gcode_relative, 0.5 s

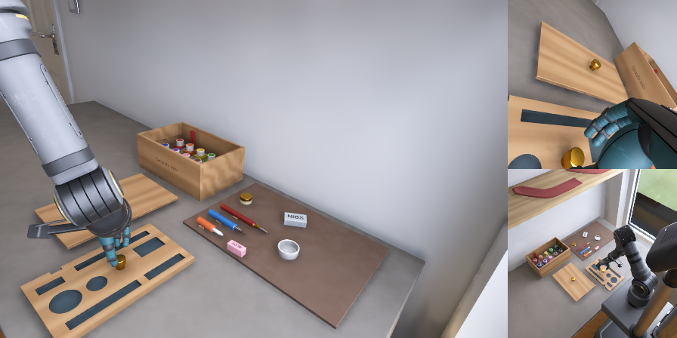R 380 -41 53, 0 0 -100, 66 75 0, 36, tips 12 15 105, 18 63 105, 3 64 105. Base. Camera 184 -491 472, 70 55 -46, 65 -76 9

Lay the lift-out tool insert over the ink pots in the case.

G91 G1 X0.9 Y-1.7 Z-28.7 A0.0 B0.7 C0.0 S36.1
